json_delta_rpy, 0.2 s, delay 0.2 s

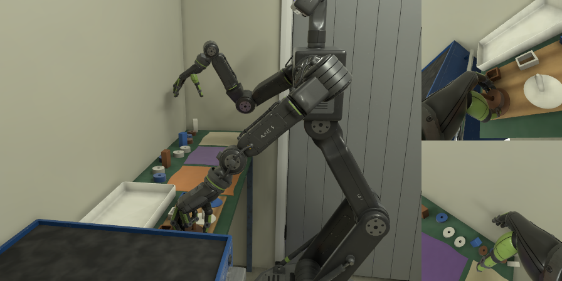R 552 -173 257, 0 0 -100, 100 0 0, 96, tips 15 -12 123, 21 106 124, 4 106 125, -13 107 122, -28 104 102. L 356 608 32, 1 0 -100, -97 -25 0, 40, tips 15 -17 124, 24 -72 125, 5 -73 125, -10 -43 56, -22 -42 51. Base. Camera 135 1478 532, 18 -94 -28, -98 -18 -2

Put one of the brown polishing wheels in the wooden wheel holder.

{"left": {"grip": 0.46, "thumb": {"thumb_x": 0.0, "thumb_y": 10.2, "thumb_z": 1.0}, "index": {"index_x": 0.7, "index_y": -6.4, "index_z": 1.1}, "middle": {"middle_x": 0.1, "middle_y": -6.3, "middle_z": 1.0}}}
